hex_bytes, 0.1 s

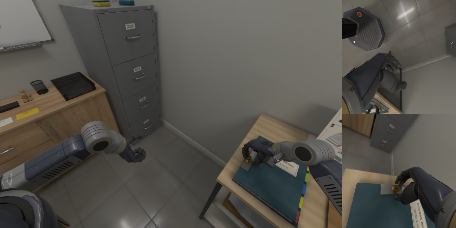R 346 544 320, 1 100 0, -33 0 94, 25, tips 11 27 124, 25 67 125, 7 67 125, -10 42 59, -22 40 54. L -136 494 362, 49 43 76, 17 -90 40, 47, tips 15 -16 124, 21 -78 125, 4 -78 125, -13 -78 122, -28 -80 109. Base. Camera 595, 0 66 75, 100 0 0

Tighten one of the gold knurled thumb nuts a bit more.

78783D7D37FD7FF71DBD5800800800800800800800800800800800800800800800800800800800800800832800800800800800800800800800800800800800800800800800800
